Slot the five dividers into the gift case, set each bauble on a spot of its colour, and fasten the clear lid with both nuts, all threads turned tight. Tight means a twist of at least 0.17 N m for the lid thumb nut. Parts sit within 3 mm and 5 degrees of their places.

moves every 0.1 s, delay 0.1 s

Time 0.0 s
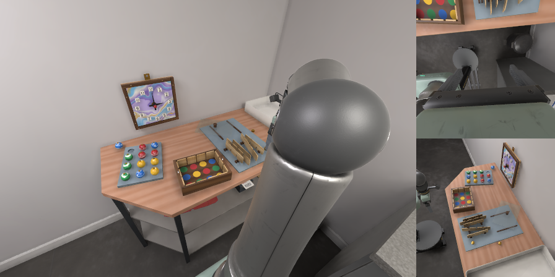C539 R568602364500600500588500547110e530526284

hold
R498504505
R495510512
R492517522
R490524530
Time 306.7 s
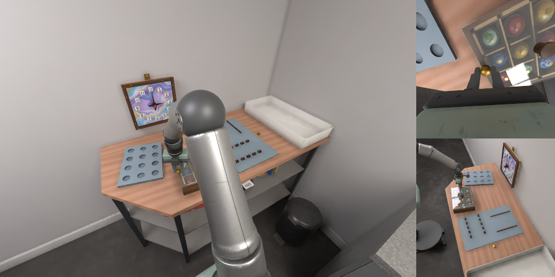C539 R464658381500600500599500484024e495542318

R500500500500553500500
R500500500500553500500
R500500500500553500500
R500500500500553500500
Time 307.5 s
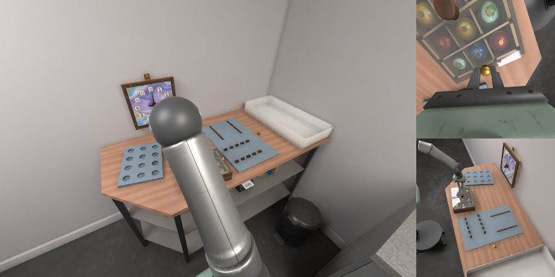C539 R463658381500600500478500402024e483544312

R500500500500552500500
R500500500500551500500
R500500500500542499500
R500500500500531499500
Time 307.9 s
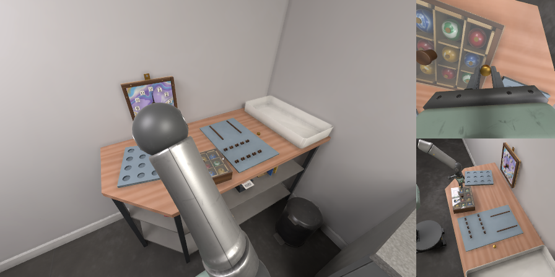C539 R464658381500600500415500447024e476546309

R500500500500517500500
hold
hold
R500500499500500500512
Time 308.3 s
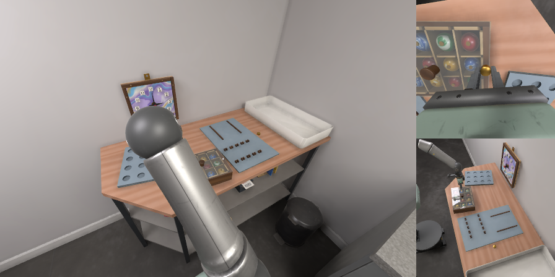C539 R464658381500600500411500455024e475546309

hold
hold
hold
R500500500500498500500
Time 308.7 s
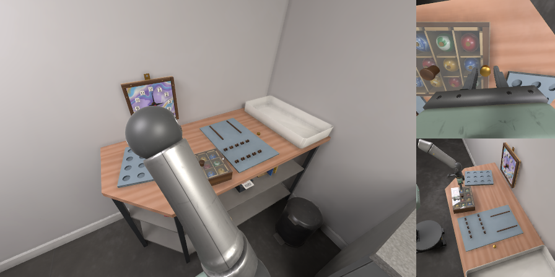C539 R464658381500600500411500455036e475546309

R500500500500486500500
R500500501500473500500
R501500501500462500500
R500500500500453500500
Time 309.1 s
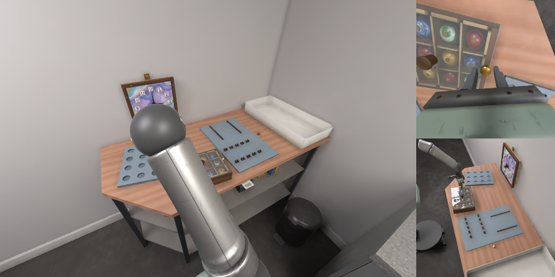C539 R464659381500600500440500420036e478545310

R500500500500450500500
R500500500500450500500
R500500500500449500500
R500500500500449500500
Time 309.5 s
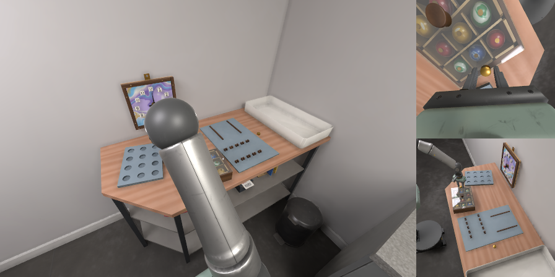C539 R464659381500600500504500400036e484543313

R500500500500449500500
R500500500500449500500e517498508
R500500500500449500500
R500500500500449500500
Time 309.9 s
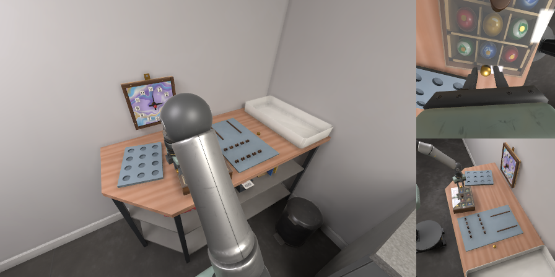C539 R464659381500600500573500432036e491542316

R500500499500450500500
R500500500500450500500
R500500500500449500500
R500500500500449500500
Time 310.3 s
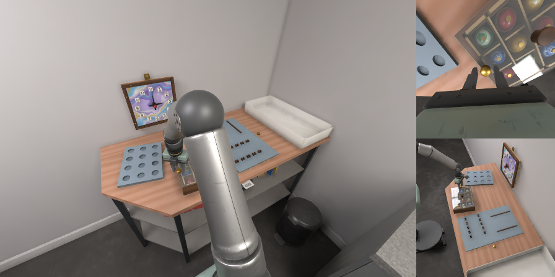C539 R464659381500600500600500503036e497542319

R500500500500449500500
R500500500500449500500
R500500500500449499500
R500500500500449499500
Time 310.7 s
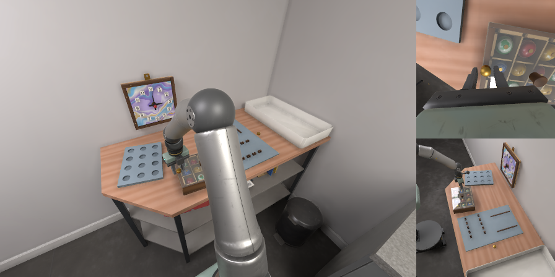C539 R464658381500600500569500572036e502543322

R500500500500449500500
R500500500500450500500
R500500500500450500500
R500500500500449500500
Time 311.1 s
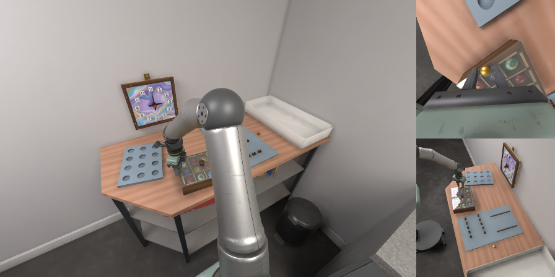C539 R463658381500600500499500600036e508544325

R501500500500449500500
R500500500500449500500e517506510
R500500500500449500500
R500500500500449500500
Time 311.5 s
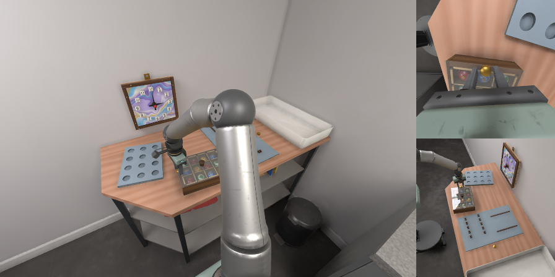C539 R464658381500600500422500563036e515546329

R500501500500449500500
R500500501500450500500
R500500500500450500500
R500500500500452500500
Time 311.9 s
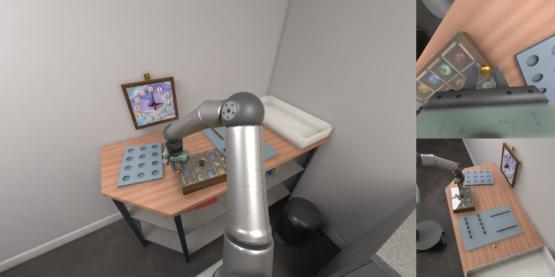C539 R464658381500600500400500500036e522550333

R500501500500461500500
R500500500500471500500
R500500499500484500500
hold
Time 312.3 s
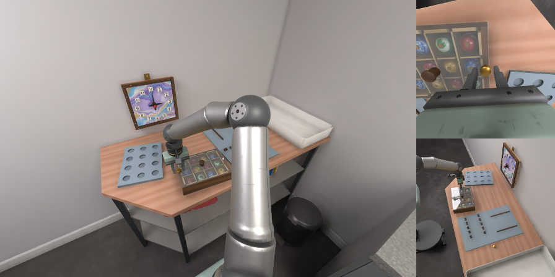C539 R464658381500600500410500456036e526552335

hold
R500500500500500500495
hold
hold
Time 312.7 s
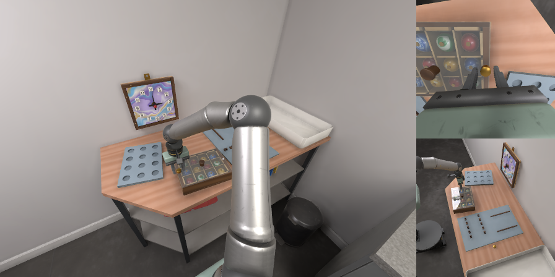C539 R464659381500600500410500455031e526552335

R500500500500501500495
hold
R500500500500500500495
hold
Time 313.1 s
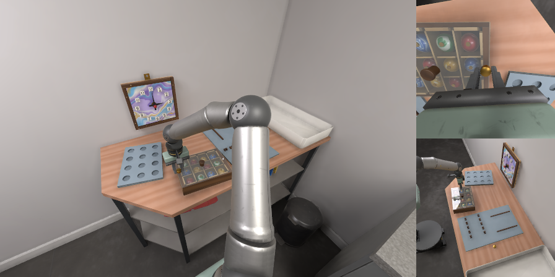C539 R464659381500600500410500456024e526552335

hold
R500500500500502500500
R500500500500513500495
R500500500500527500500
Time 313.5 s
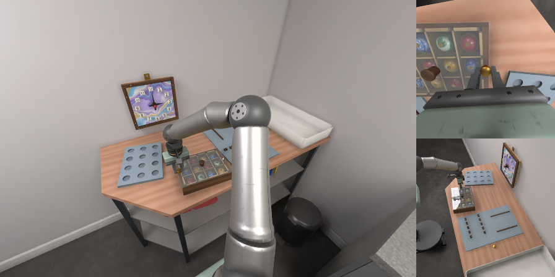C539 R464659381500600500407500464024e525552335

R500500500500539500500
R500500500500546500500
R500500500500549500500
R500501500500551500500
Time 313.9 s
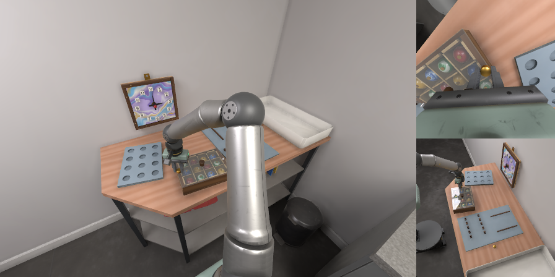C539 R464659381500600500408500538024e519548331

R500501500500551500500
R500501500500551500500
R500501500500551500500e488495493
R500501500500550500500
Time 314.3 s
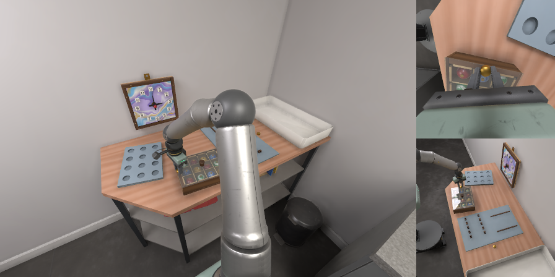C539 R464659381500600500462500592024e512546328

R500501500500550500500
R500501500500551500500
R500501500500551500500
R500501500500551500500
